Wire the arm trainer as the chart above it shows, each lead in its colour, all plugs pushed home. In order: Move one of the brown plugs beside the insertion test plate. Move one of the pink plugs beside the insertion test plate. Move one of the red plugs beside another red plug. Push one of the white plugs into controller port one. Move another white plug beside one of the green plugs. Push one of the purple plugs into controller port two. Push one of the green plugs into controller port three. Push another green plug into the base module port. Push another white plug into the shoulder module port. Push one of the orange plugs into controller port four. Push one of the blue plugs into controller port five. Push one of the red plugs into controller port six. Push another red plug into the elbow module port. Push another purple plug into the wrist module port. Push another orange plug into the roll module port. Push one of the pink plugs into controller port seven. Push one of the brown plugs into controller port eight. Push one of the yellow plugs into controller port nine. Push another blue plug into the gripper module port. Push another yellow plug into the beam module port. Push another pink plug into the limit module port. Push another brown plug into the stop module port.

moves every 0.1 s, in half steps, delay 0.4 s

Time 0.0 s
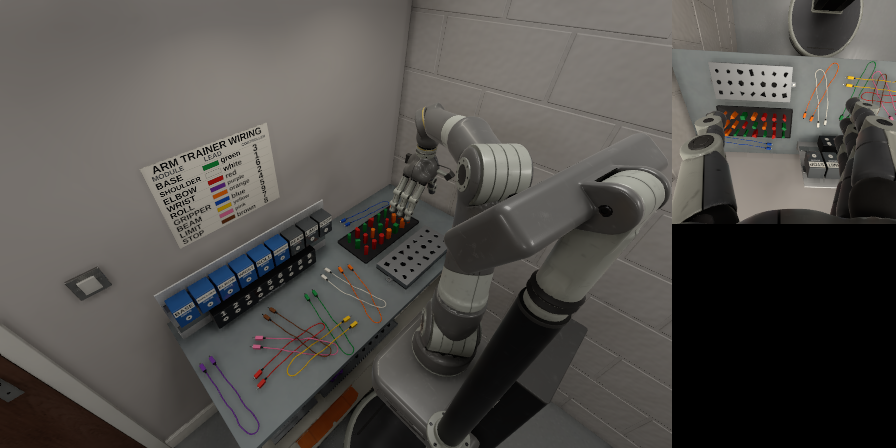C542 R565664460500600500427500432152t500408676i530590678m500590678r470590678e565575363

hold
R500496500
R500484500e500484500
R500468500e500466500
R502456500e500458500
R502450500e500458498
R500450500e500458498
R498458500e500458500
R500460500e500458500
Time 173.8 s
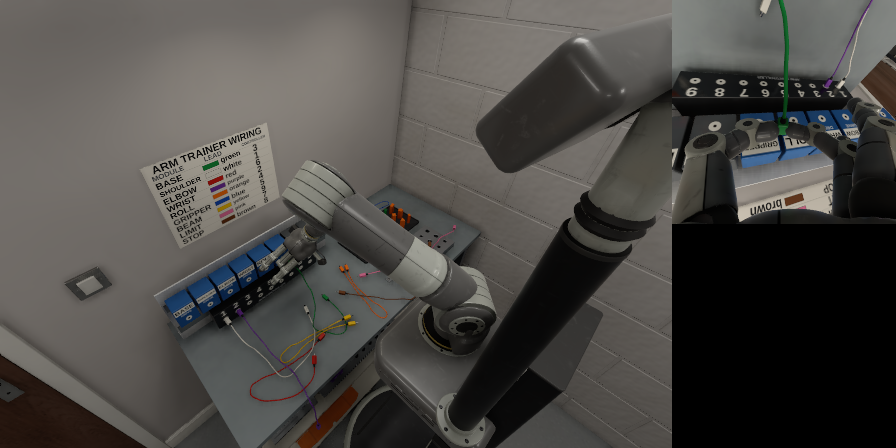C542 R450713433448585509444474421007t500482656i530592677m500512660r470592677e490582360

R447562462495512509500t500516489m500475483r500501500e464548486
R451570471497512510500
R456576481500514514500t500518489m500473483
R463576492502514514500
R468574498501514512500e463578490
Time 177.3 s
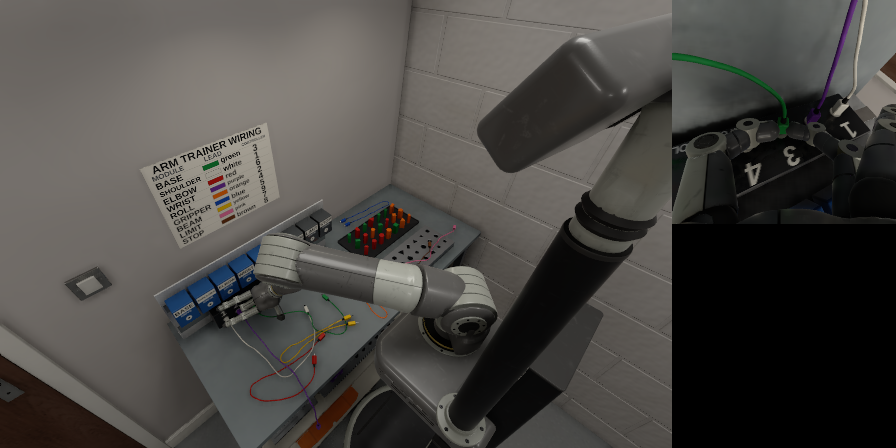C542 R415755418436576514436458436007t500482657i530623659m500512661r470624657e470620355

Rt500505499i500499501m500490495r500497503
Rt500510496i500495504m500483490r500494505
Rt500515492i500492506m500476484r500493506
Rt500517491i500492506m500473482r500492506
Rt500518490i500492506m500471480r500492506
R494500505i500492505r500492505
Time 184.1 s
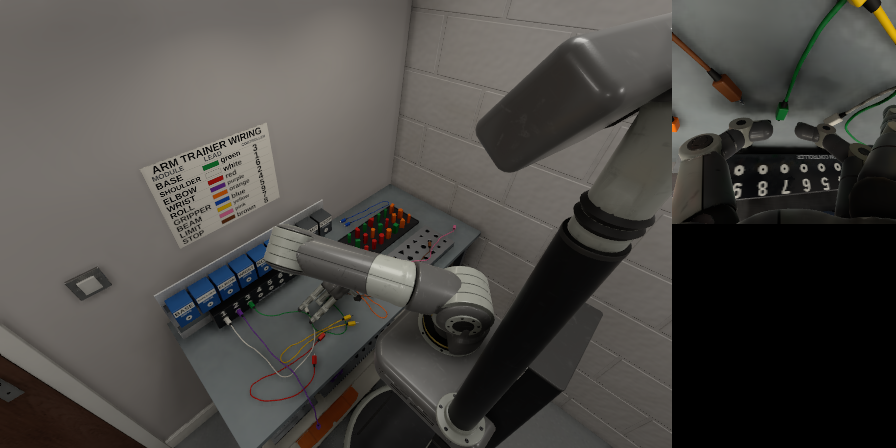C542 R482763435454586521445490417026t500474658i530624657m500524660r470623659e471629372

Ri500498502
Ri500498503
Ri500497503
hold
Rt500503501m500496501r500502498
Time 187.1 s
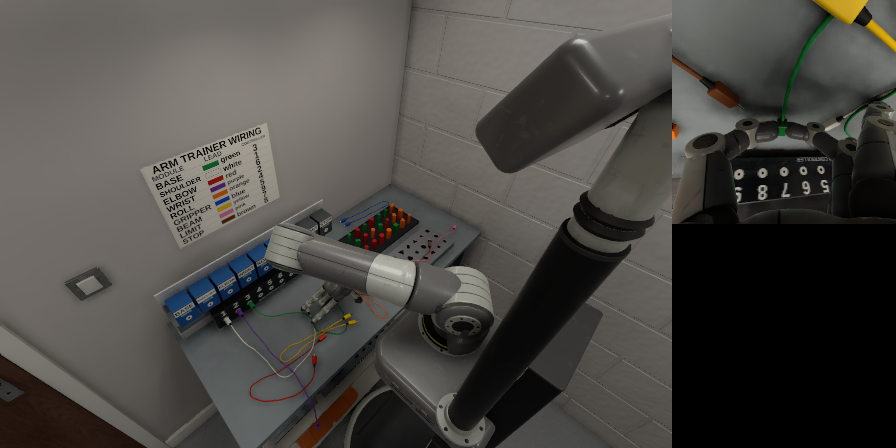C542 R483762434454586520445490417006t500482656i530610669m500511660r470602674e471628372

Ri500505497r500505497
Rr500506496
R496496498i500504497
R485490492
R470480481
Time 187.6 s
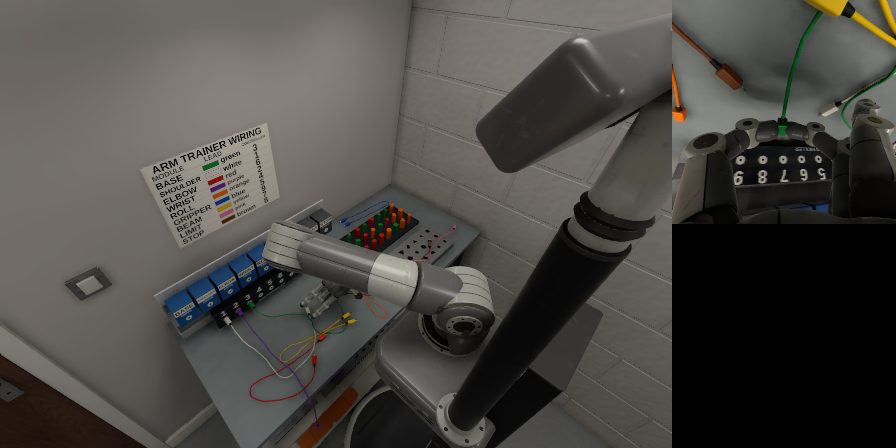C542 R483757434454586521445491417007t500481657i530601674m500511661r470601675e471624369

R450468467497504506500
R435456459493506511500e510446461
R428452452491506513500e511440451
R428450446491508513500
R427450440491508511500t500511494m500482489r500506496
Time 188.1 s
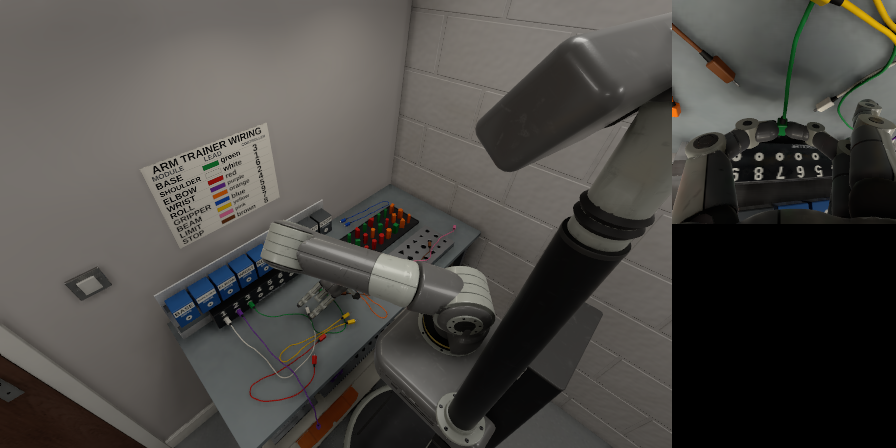C542 R480754432454586521445491417007t500481657i530603674m500511661r470602674e471621366

R429450437489506507500t500513493i500506496m500479486
R432452435489506505500t500514492m500476484e530436444
R436452431488506501500t500513493i500505497m500479486r500504497e534438442
R438454426488504497500t500510495m500482489
R440454426488502497500t500512494m500479487
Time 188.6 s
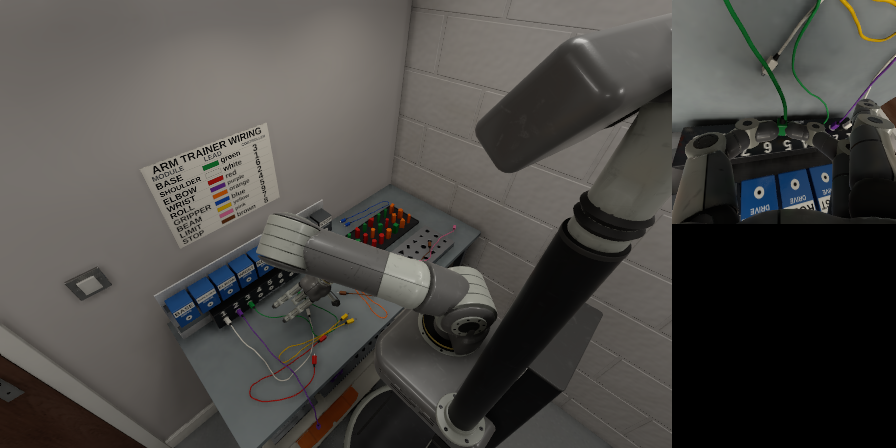C542 R460741418446582518441478422006t500481657i530602674m500511661r470602674e475604353

R442454426487502495500t500511494m500481488r500505497
R438458426487502495500t500508496m500485492
R430470427490502497500t500509495m500483490e530468485
R424486434490502499500t500508496m500485492e513490489
R415502443488502501500t500509496i500501499m500484491e494510499
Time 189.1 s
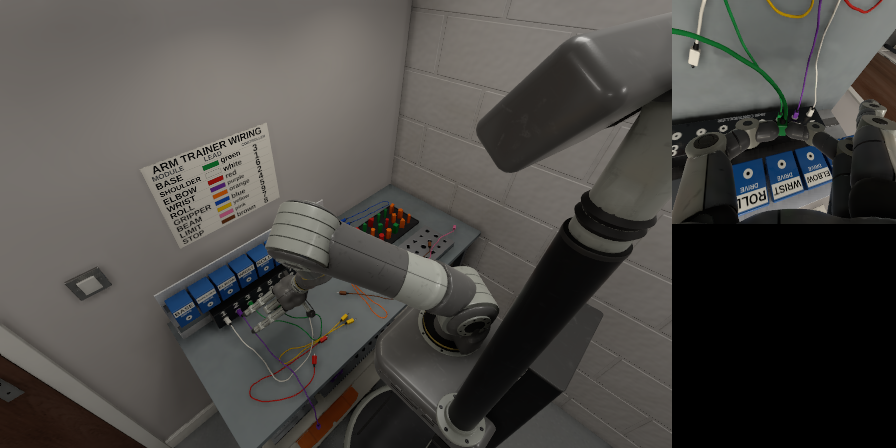C542 R443728399446584512437470428006t500482657i530606672m500511661r470601674e486586340

R411510458488502503500r500502498e479522506
R411508478491502507500t500511494m500481488e475526513
R413500492493502509500t500513493m500479486r500503498
R413496499495502513500t500514492i500505497m500476484
R414494505496502515500t500516491m500474482
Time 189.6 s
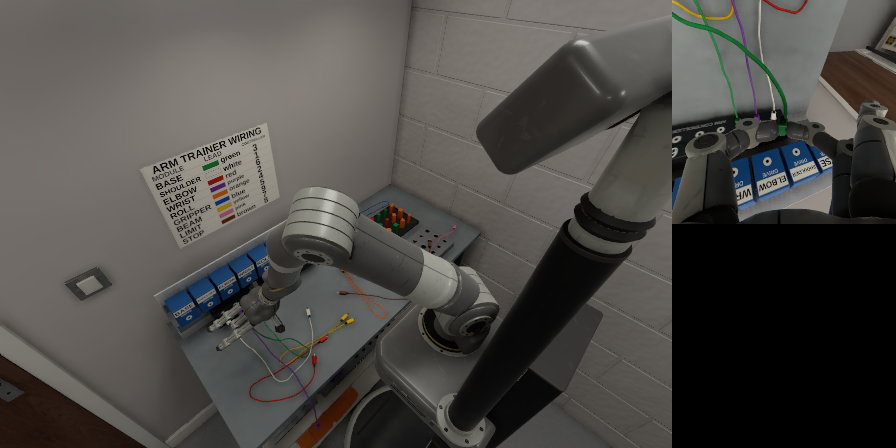C542 R423722380448585504435463433006t500482657i530606672m500512661r470605672e492580336

R416494505496502515500t500517489m500471479
R422492507496502515500t500518489
R440496503e482528500
R460496502499500506500e488520497
R482498502e494508499
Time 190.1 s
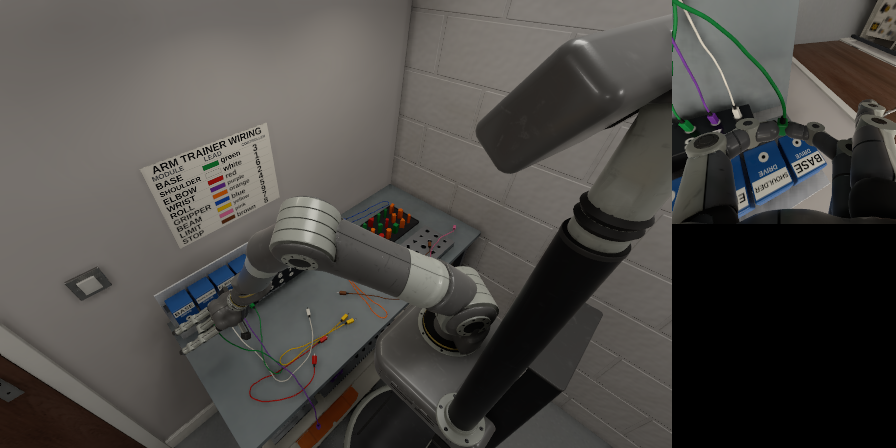C542 R398723377441581500437454437006t500482657i530606672m500511661r470605672e485587340

Rt500514492i500499501m500476484r500501499e498502500
R502500502t500511494i500497502m500481488r500499500
Rt500508496i500498501m500485491
Ri500499500r500504497
Ri500507495r500507496
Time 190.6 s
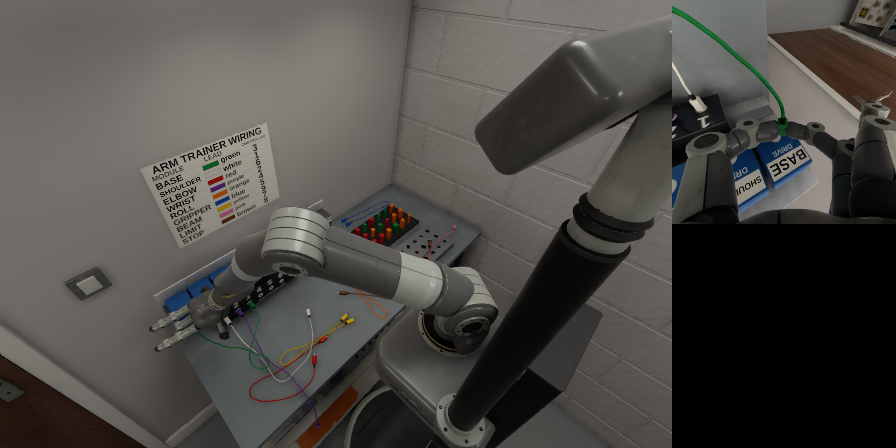C542 R383721377436576499440448439006t500482657i530608671m500511661r470605672e481593342

Ri500507496r500507496
Rr500507496
Ri500507495r500507496
Ri500508494r500507495
Ri500510493r500507495
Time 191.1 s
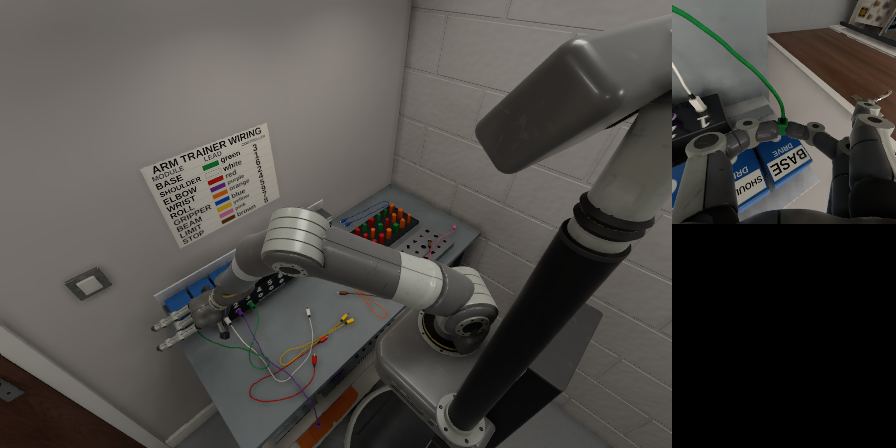C542 R383721377435576499440448439006t500482657i530602674m500512661r470600675e481593342

Ri500511491r500511492
hold
hold
hold
hold
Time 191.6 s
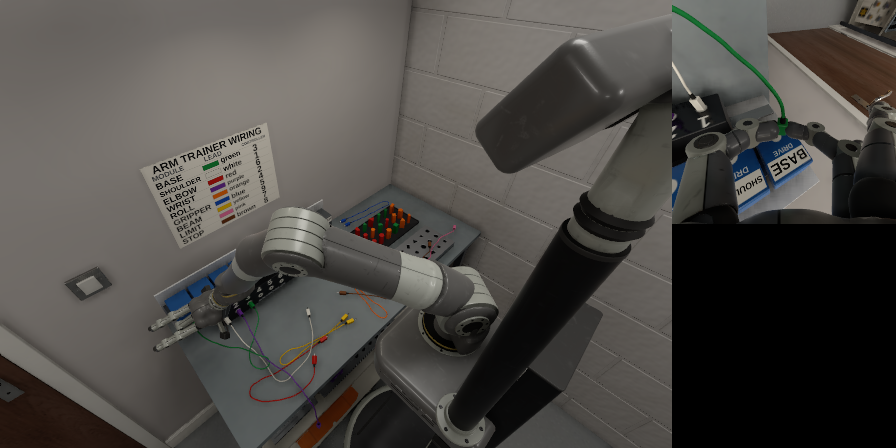C542 R383721377435576499440448439006t500482657i530616665m500512661r470611668e481593342

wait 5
R493506509502504500500
R484514518504508502500
R480516522
R480512522502504502500
R486506520
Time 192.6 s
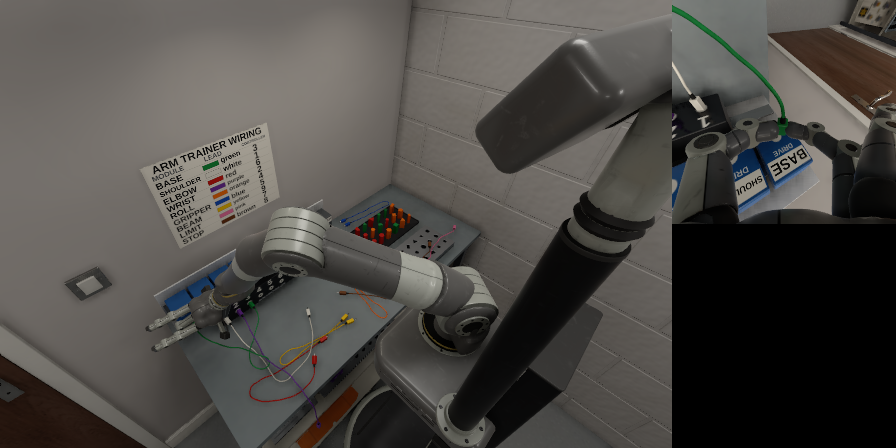C542 R383721377435576499440448439006t500482658i530620661m500512661r470619662e481593342

R489502511
R495500507
hold
hold
hold
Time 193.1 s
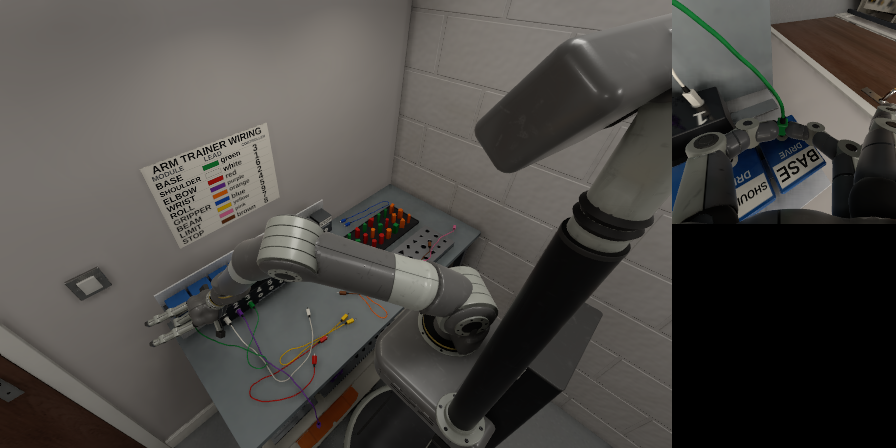C542 R379725383435576504438449441006t500482657i530620661m500512661r470619662e478598343

Rt500504498i500505496m500489494r500505495
Rt500504499i500503497m500493497r500504496
Rt500508496i500499501m500487492r500499500
Rt500513493i500493506m500479487r500492506
Rt500517491i500492506m500474483
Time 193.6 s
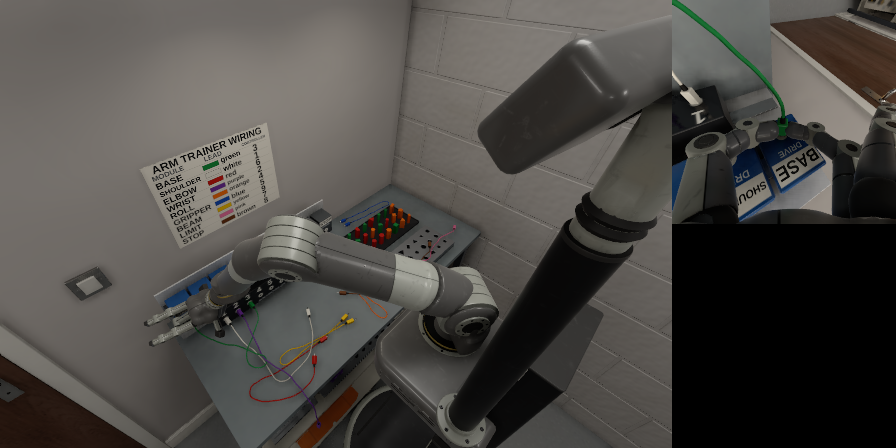C542 R379725383434575504438449441006t500482657i530620661m500512661r470619662e478598344

Rt500518490i500491507m500472480r500492506
Rt500518490i500492506m500471479r500492505
R496500504i500492505r500492505
R495500507i500495504r500492505
R491500509i500497502r500492505
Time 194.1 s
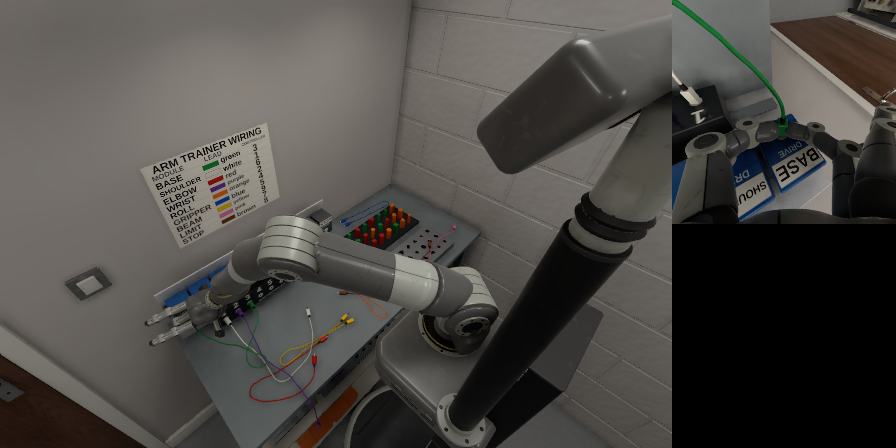C542 R378725383435575504438449441006t500482657i530617664m500512660r470616664e478598344

R489500513i500496502r500492504
R487500513i500498501r500492504
R486502516i500498501r500493504
R484502516i500496502
R485500514
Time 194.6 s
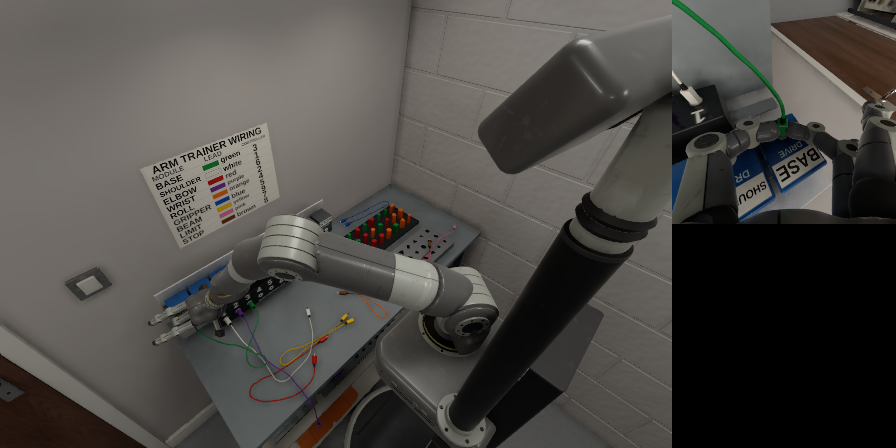C542 R378725383435576504438449441006t500482657i530608670m500512660r470604671e478599344

hold
R487500513i500497501
R493500509
R496500502i500497501
R498500502i500496502
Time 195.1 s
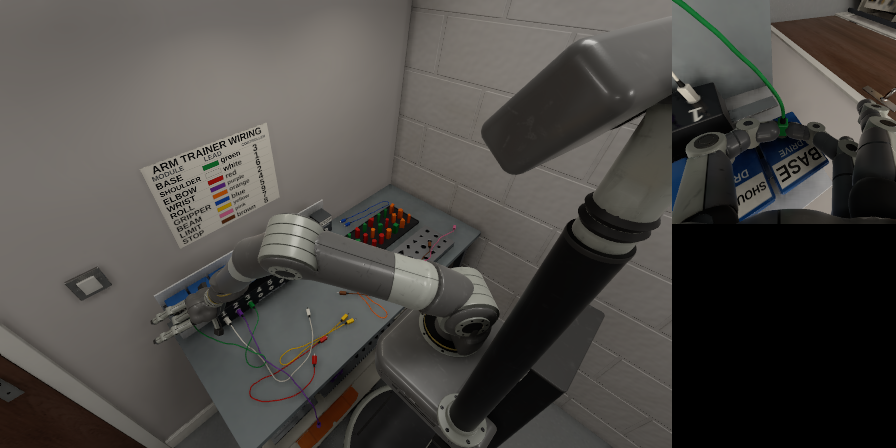C542 R377725384435576504438449441006t500482657i530602674m500512660r470595676e477599346

hold
hold
Rt500509495i500500499m500484491
Rt500500499i500502499m500499500
Rt500498500m500501500
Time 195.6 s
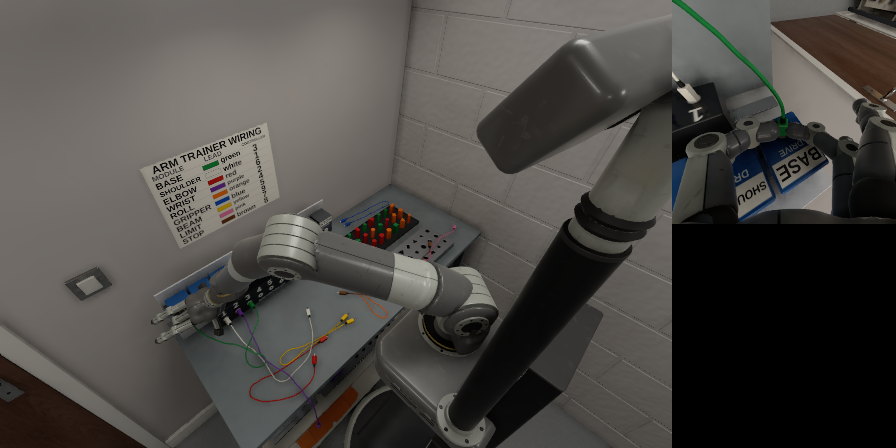C542 R377725384434575504438449441006t500483657i530597675m500512660r470595677e477599345

Rt500497500m500502500
Rt500497500m500503500
Rt500492501i500508496m500510499r500509496
Ri500517490m500511499r500517491
Rt500497501i500516490m500507500r500517490
Ri500516489m500502500r500513491
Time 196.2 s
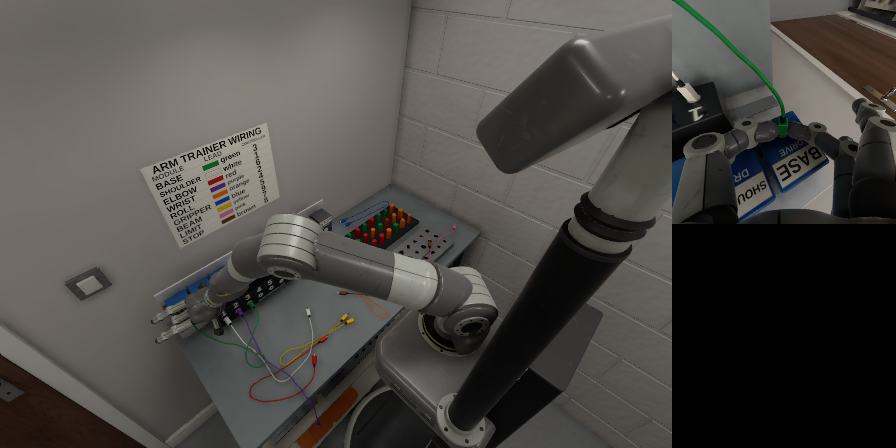C542 R377725385434575504438449441010t500480657i530597675m500514661r470595677e477599345

Ri500512491r500511492
Ri500509493r500511491
hold
R506496497i500502498
R515492490r500504496
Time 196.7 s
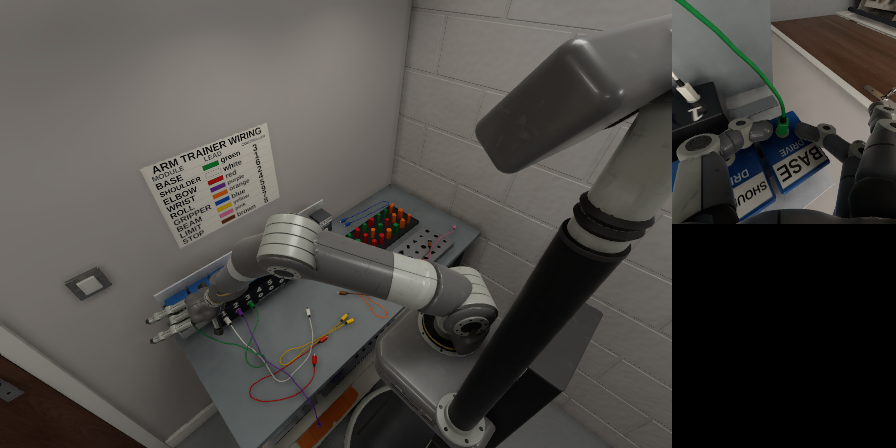C542 R377725385435575504438449441026t500474658i530615665m500524660r470613667e477599345

R525486485i500501499
R534478484i500503497r500505496
R545468491500502500500r500503497
R558462498502504498500r500503497e531452474
R570476510504506496500r500501499e527462473
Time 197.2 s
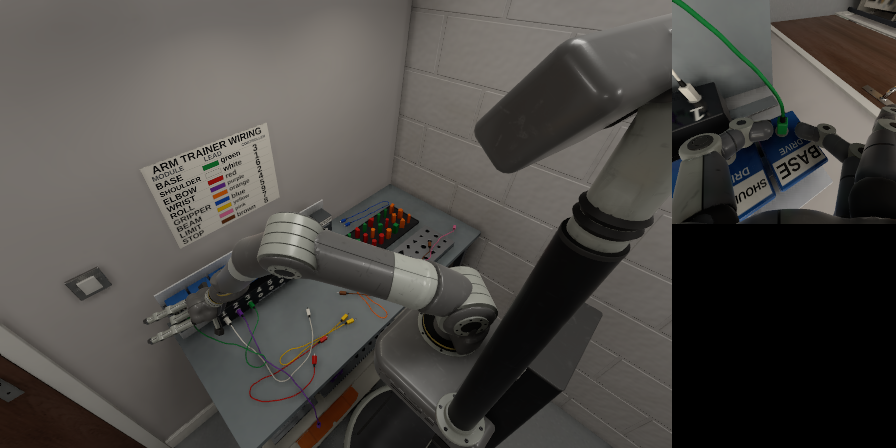C542 R378724384434575504438449441026t500474658i530622659m500524660r470621660e478598344

R577508522505510493500i500504496
R582534533507514491500
R582540535509518489500
R582540535509520489500
R582540535511520489500e491524457
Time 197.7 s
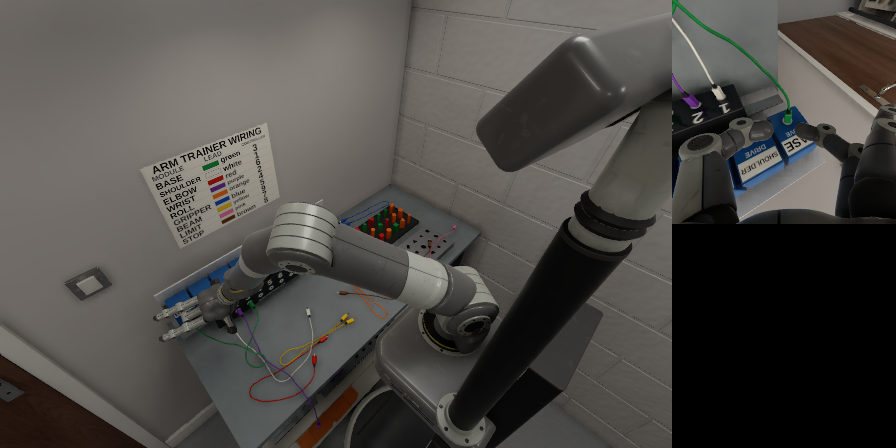C542 R392716382435576507436450442026t500475658i530622659m500524660r470624657e485587338

R582540535511520487500e491528455
R582542535510520485500e492530461
R582540535508522485500e490532467
R582540535508522485500e489532473
R580540533508520485500e486534479
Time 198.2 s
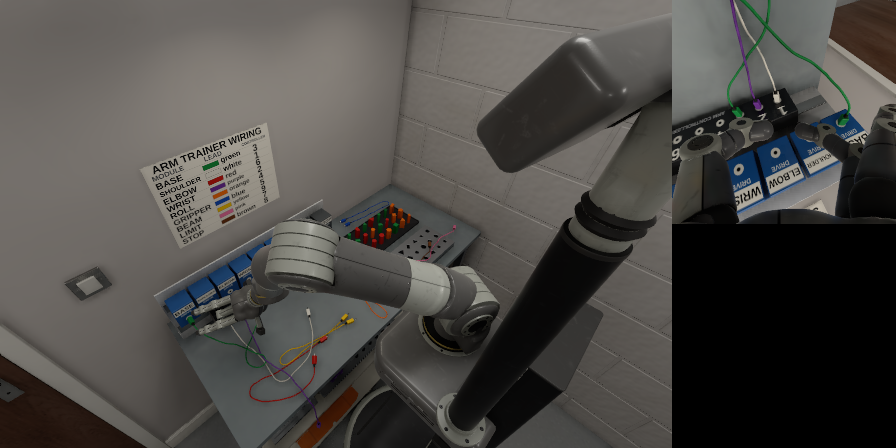C542 R415726392445580522423461450026t500475658i530622659m500524660r470625657e485590329

R582540535506520485500e484536486
R582540535506520485500e483538492
R582540535506520485500
R578538534505518487500
R574536532503514490500
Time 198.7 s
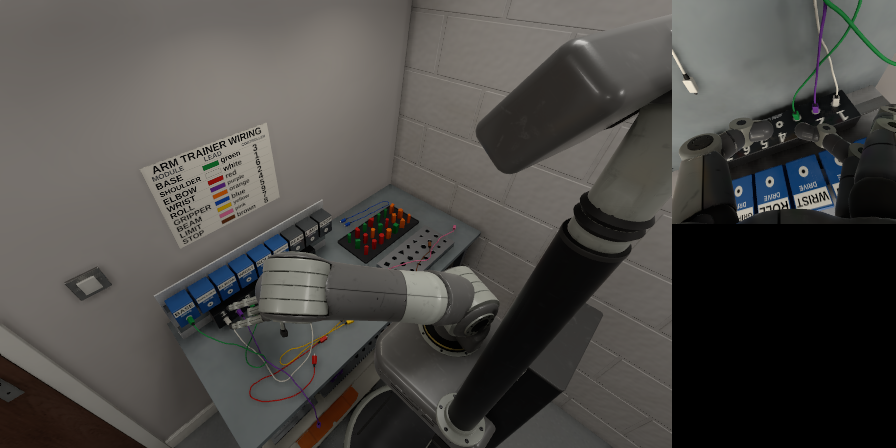C542 R438738402462584538410476464026t500475658i530622659m500524660r470625657e481599321

R563530525503510492500
R546520519501508494500
R525512511
R511506505500502498500
hold
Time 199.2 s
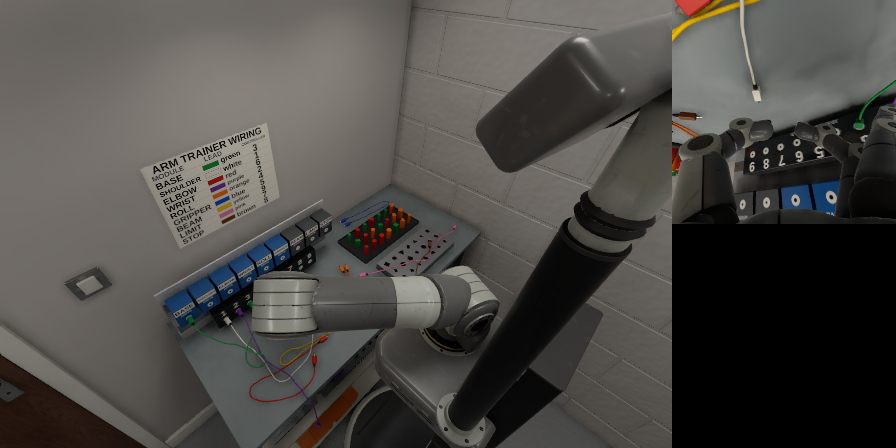C542 R461748412479586547403488479026t500475658i530622659m500524660r470625657e476609322

hold
hold
R498512504500496500500
R499526508500494500500
R499540510500492500500
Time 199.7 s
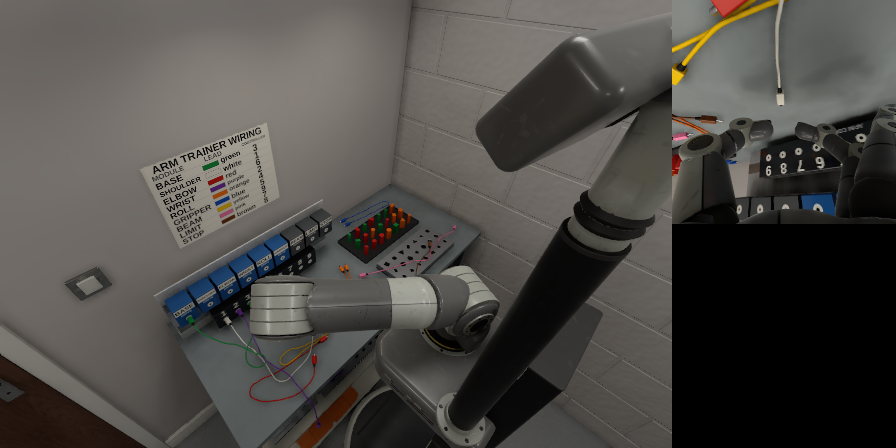C542 R468752415484586548402491483026t500475658i530622659m500524660r470625657e475612323

R497550510500490500500e483566496
R499550506
R498542502500496502500
R500534502
R502526502
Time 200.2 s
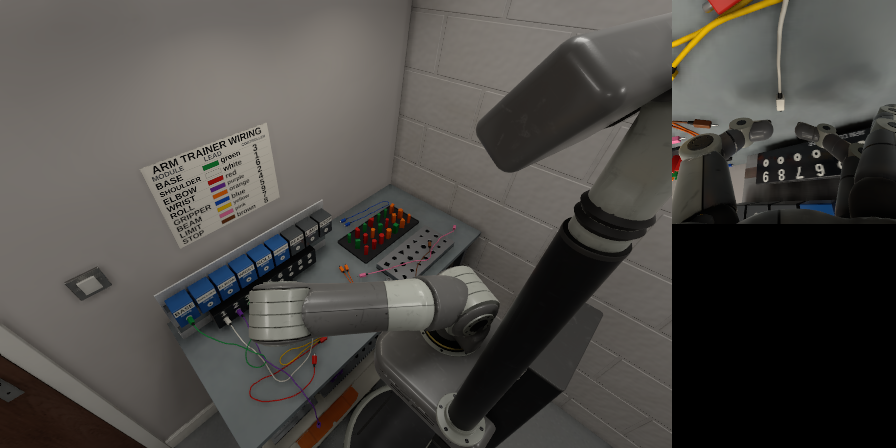C542 R467757416482586547403491479026t500475658i530622659m500524660r470625657e473619324

R502514500
Ri500502498
Rt500498502i500503497
hold
Rt500501502m500496500
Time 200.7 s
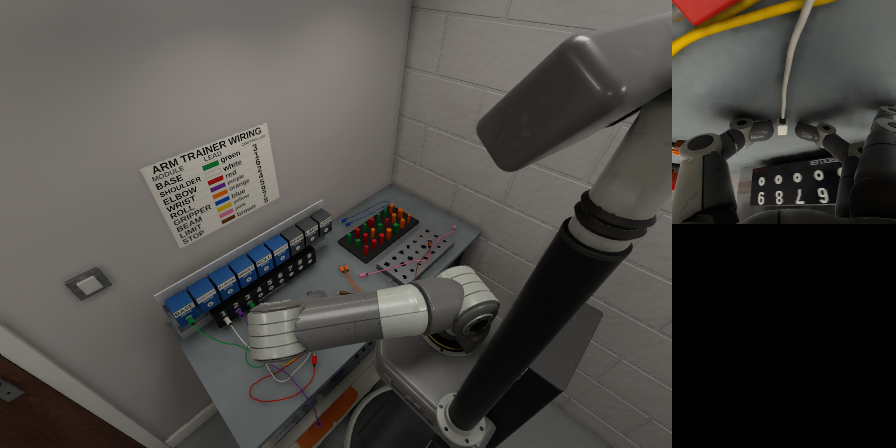C542 R467767417480586547403491476025t500476657i530622659m500524660r470625657e470632323

R498510498t500502502i500502498m500495500
R498512498t500503502m500495500
Rm500495500
Rm500495500
Rt500502502m500495500
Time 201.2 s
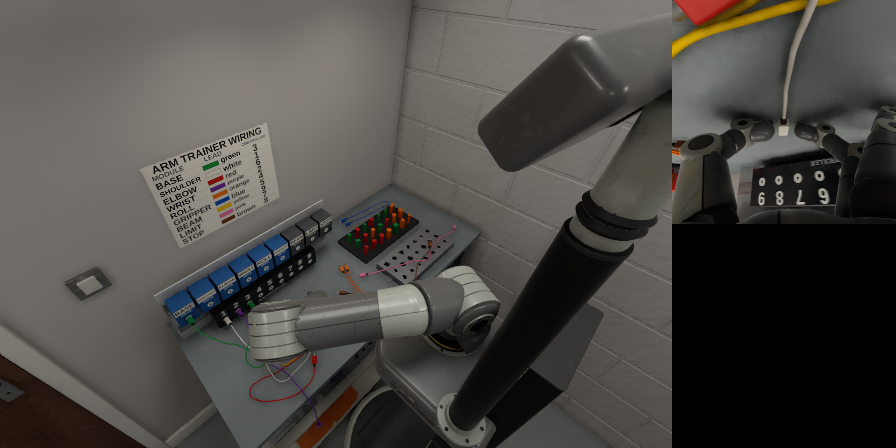C542 R467767417480586547403491476022t500477656i530623659m500522660r470625657e470632323

Rt500502502m500495500
Rt500502502m500495500
Rt500500501i500501499m500495497r500499501
Rt500507497i500498501m500485490r500495505
Rt500513493i500495504m500476483r500493506
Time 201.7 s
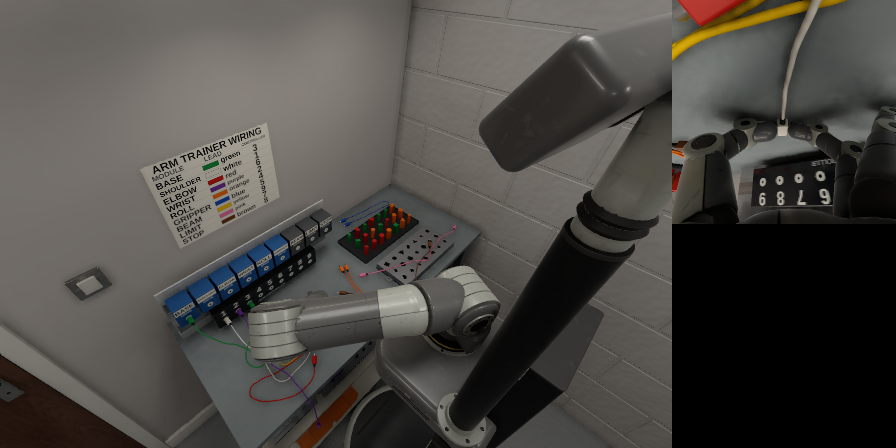C542 R468767418480586547403491476011t500480656i530623659m500515660r470625657e470632324

Rt500515492i500491507m500475482r500492506
Rt500516493i500490508m500474483r500491507
Ri500490508r500494504
Ri500490507r500497502
Rt500516492i500490507
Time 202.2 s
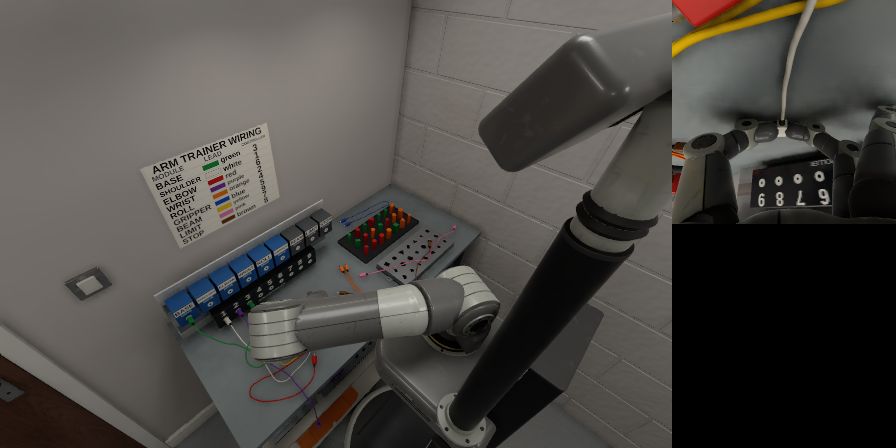C542 R467768417479586546404490475007t500481655i530620661m500511659r470618663e470632324

hold
R502500502i500492506r500502498
R502488502
R504472502
R502458500i500492505m500473481
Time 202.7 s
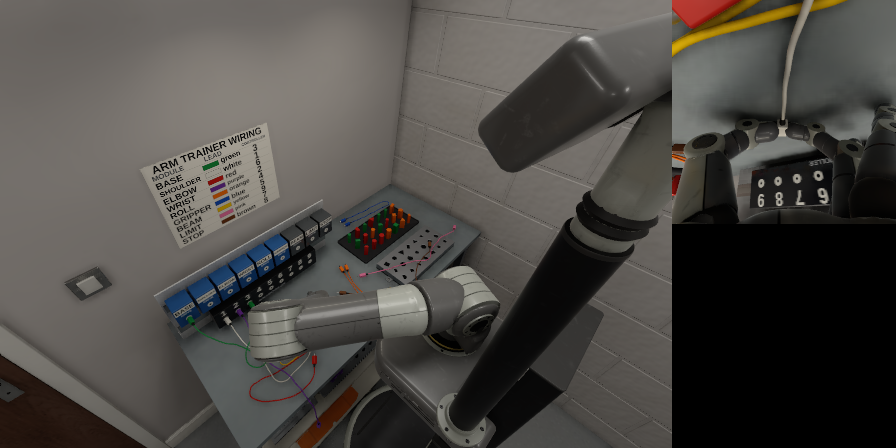C542 R467768417478586546404489475006t500482655i530618662m500512659r470606672e470632324

R500454500t500513493i500492505m500477485r500505497
R500460500t500509495i500492505m500482489r500503498
R500476500t500506497i500492505m500487493
Ri500493504r500503498
Ri500497501r500505497
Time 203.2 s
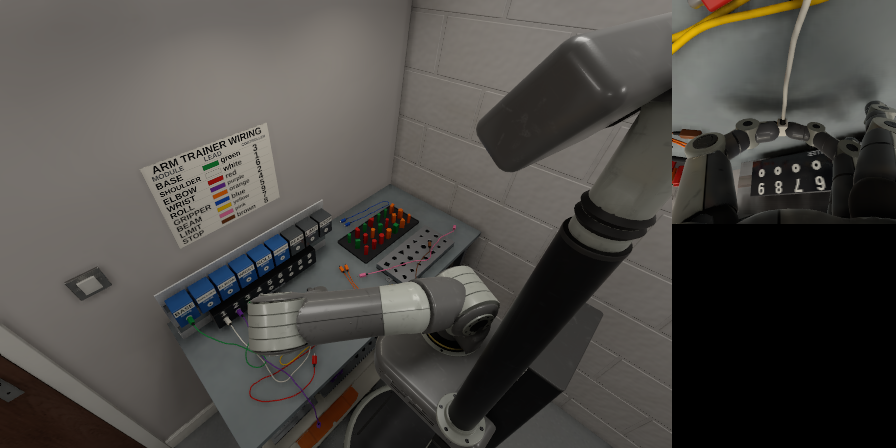C542 R467761417479586546404490475006t500482656i530609669m500512660r470602674e471626324

hold
Ri500499500r500505497
R496496500i500497501
R486482500
R474464499498496502500i500496501
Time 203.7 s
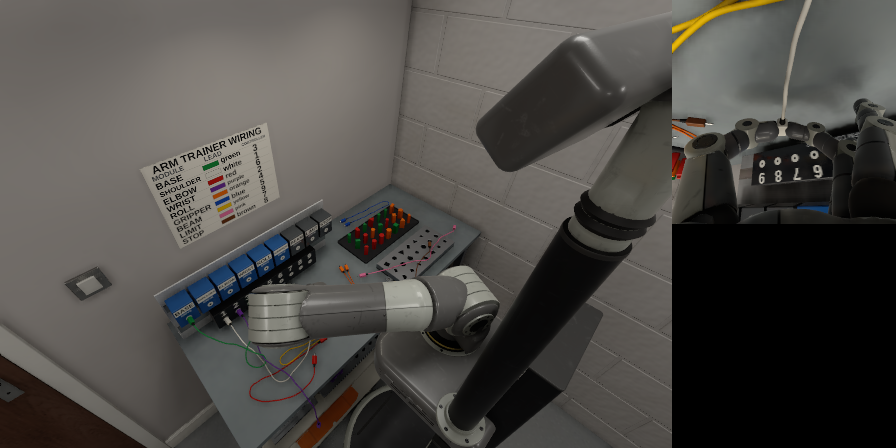C542 R467756417480586547404491475007t500482656i530599675m500512660r470604673e472620324

R460442498493492507500e519426528
R451424497489486511500t500508496i500499500m500485491e529406547
R445414496487482513500t500510495m500482489e538398556
R443412492488480515500t500512494m500479487e544402552
R444412488490478517500t500514493m500477485e549412539
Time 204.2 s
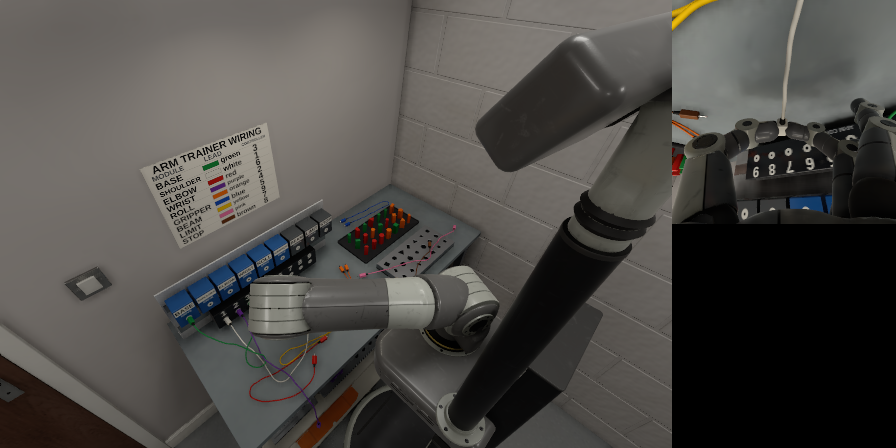C542 R463751417478586545404489473007t500482656i530595676m500512660r470607671e473615325

R448412482494478519500t500515492m500475483e551424525
R447414476496480519500t500516491m500474482e549434509
R440422470498482518500
R428442464500484518500
R415466459502484516500t500515491
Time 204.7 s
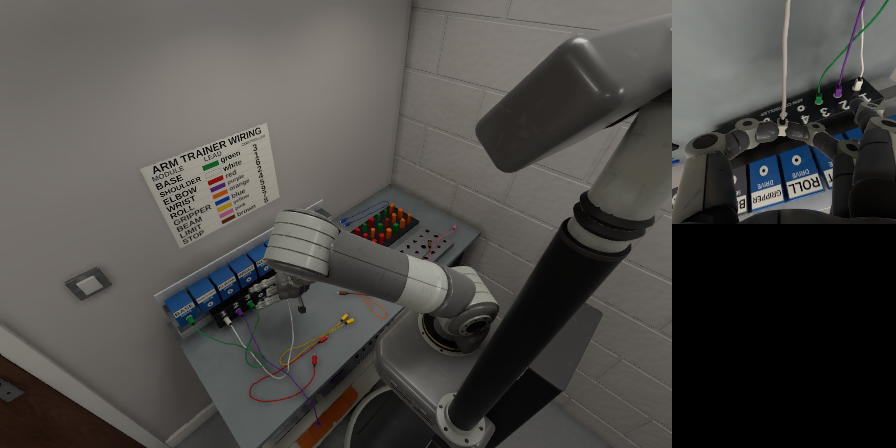C542 R447727414458586531413473458006t500482656i530594676m500512660r470607671e484589336

R408490454500486516500t500513493i500499501m500477485
R408506452498486514500t500510495i500498501m500482489r500499500e474534483
R408514454495486513500t500512494i500499501m500480487e468540487
R411522456493488511500t500513493m500477485
R417530463493490509500t500515491i500501500m500475482r500496502
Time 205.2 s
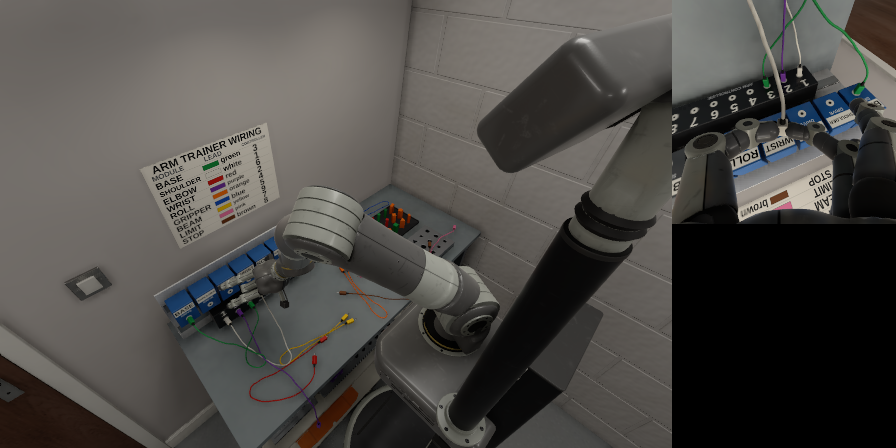C542 R427711404441578522427460445006t500482656i530594676m500512660r470607671e493578336

R430536471495492507500t500516491m500474482r500494503
R452532481496496504500
R473524491r500495502
R490510497r500496502
Rt500515491r500495502
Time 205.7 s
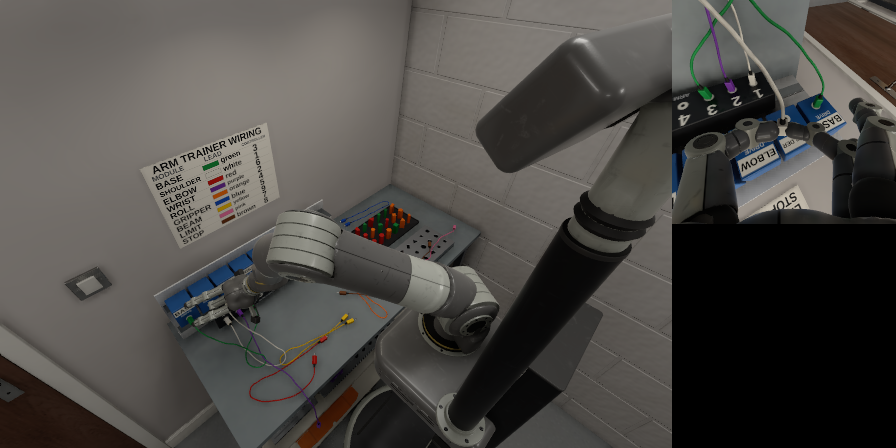C542 R403717392432572512437451440006t500482656i530594677m500512660r470604672e485588334

R500500500t500512493i500497501m500479487r500494502
Rt500509495i500495502m500484491r500493503
Rt500508496i500513493m500485492r500514493
Ri500517491r500517491
Ri500517490m500485491r500517490
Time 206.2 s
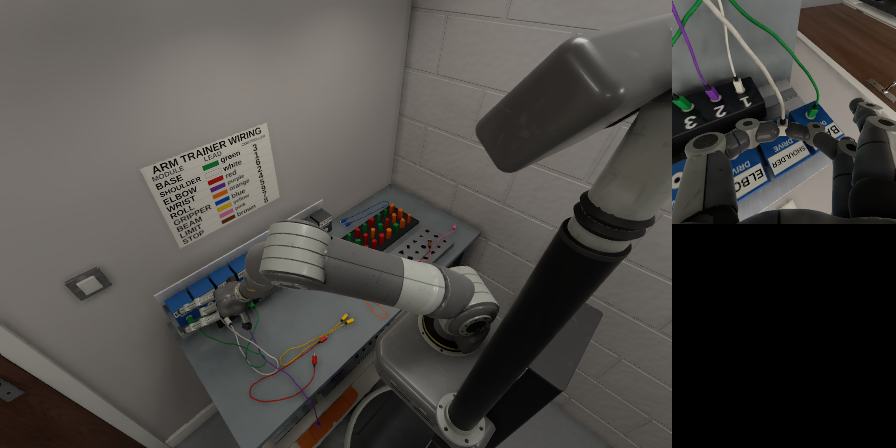C542 R397721390431572510438449440006t500482656i530594677m500512660r470596676e481593335

Ri500516489r500516489
Ri500515489r500515489
Rr500512491
Ri500507495r500508493
Ri500505496
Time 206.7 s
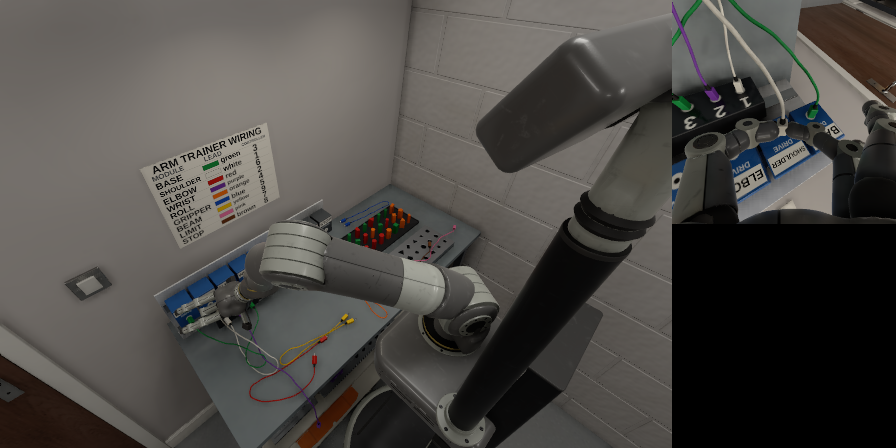C542 R397721390431572510439449440006t500482656i530609668m500512660r470610668e481594335

hold
hold
R493508509498500500500
R484516520
R481518526496498498500e485522524
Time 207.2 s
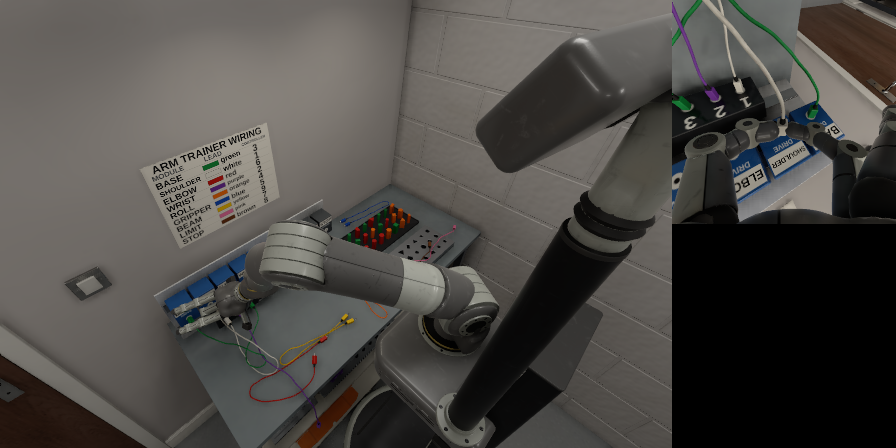C542 R397721390431572510438449440006t500482656i530624657m500512660r470623658e481594335

R482514522e488518523
R486506518
R489502511
R495500509
hold
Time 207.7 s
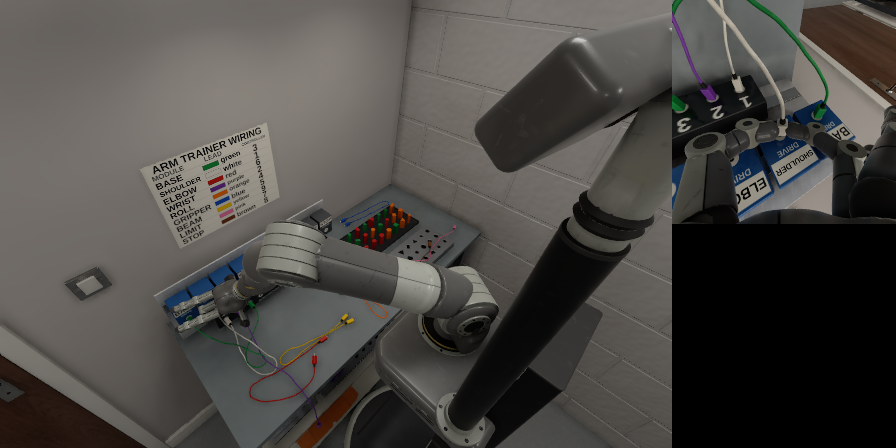C542 R394724394431572508439448440006t500482656i530625656m500512660r470622659e479597338

hold
Rt500503500i500498502m500494497r500501499
R496500502t500507498i500494505m500487493r500498502
Rt500512495i500493506m500480488r500495504
Rt500515492i500492506m500475483r500493506
R496500504t500517491i500492506m500472481r500492506
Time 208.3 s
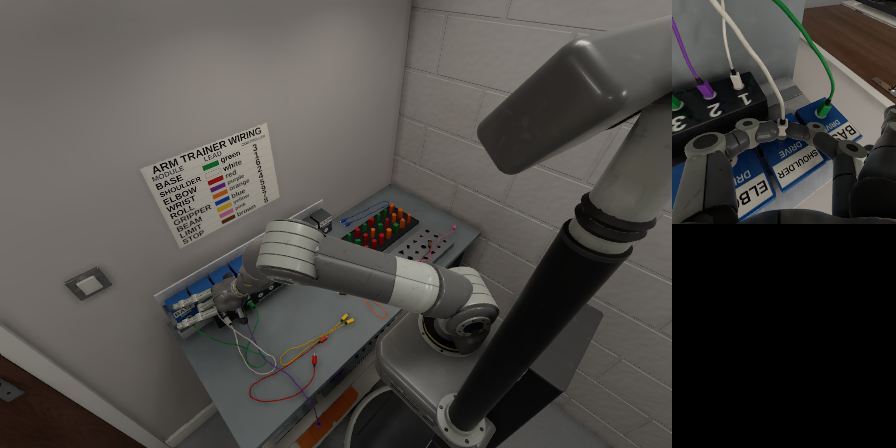C542 R392725396431572508439448440006t500482656i530625656m500512660r470622659e478598341

Ri500492506m500471480r500492506
R494500505i500492505r500493505
R493500507i500492505r500494504
R491500509t500517490i500492505r500495503
R487500513i500492505r500495503
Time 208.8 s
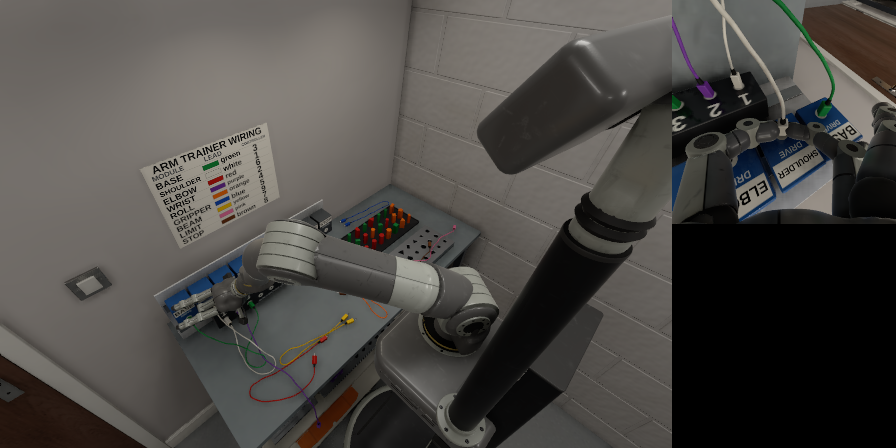C542 R392725396431572508439448440006t500482656i530614665m500512660r470614666e478599341

R486500516i500492504r500493505
R484500516i500492504r500492505
R484502516
R485500514i500496502r500495503
R483502514r500492505
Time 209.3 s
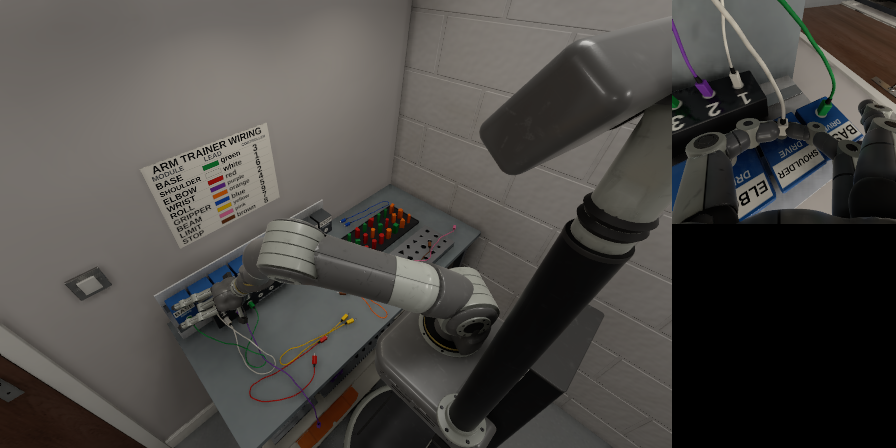C542 R392725396431572507439448440006t500482656i530602673m500512660r470612667e478599342

R485502514
R491500509
R494500503
R496500502
hold
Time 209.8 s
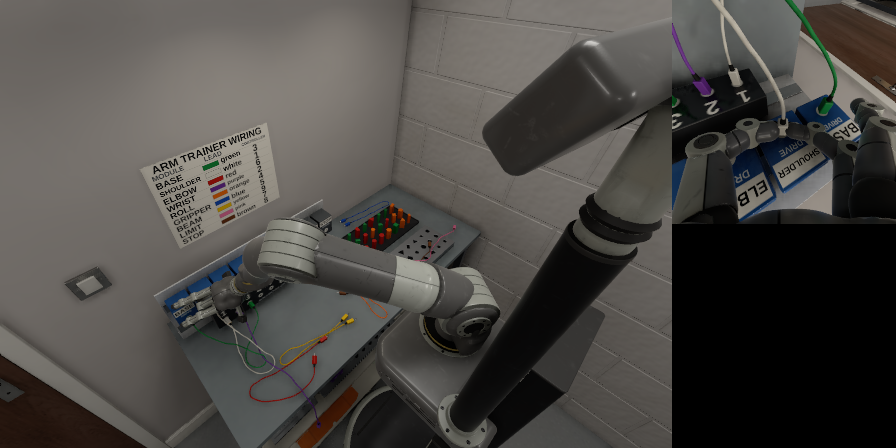C542 R391725397431572507439448440006t500482656i530595676m500512660r470612667e477599343

hold
Rt500509495m500484491r500496503
Rt500501500m500499500r500501500
Rt500498500m500501500r500499500
Rt500497500m500502500
Rt500496500m500503500r500495503
Rt500492501i500509496m500510499r500505497
